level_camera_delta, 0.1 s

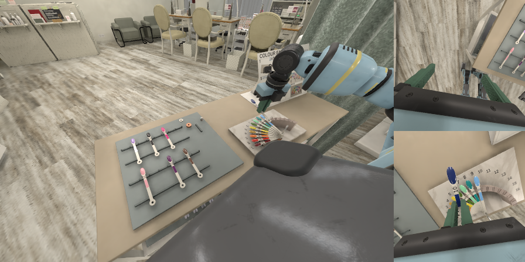R 280 352 456, -1 100 8, 96 -2 28, 9. L -403 185 -25, 0 100 0, 79 0 61, 110. Base. Head -37 47. Camera 486, 0 73 68, 100 0 0

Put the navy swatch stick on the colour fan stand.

R553502504501504501491 L500500500 B500500500
